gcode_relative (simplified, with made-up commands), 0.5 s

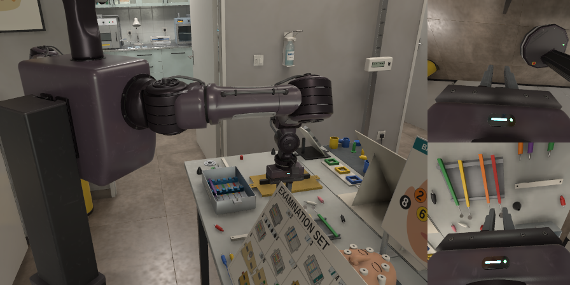R 473 -332 103, 0 0 -100, -72 70 0, 16. L 457 346 164, 0 1 -100, -70 -71 -1, 24. Base. Camera -456 -710 709, 76 53 -38, 56 -83 -3

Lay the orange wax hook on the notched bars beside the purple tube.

T1 G91 G1 X-11.2 Y-55.8 Z-19.3
T2 G91 G1 X-0.1 Y-0.6 Z0.3
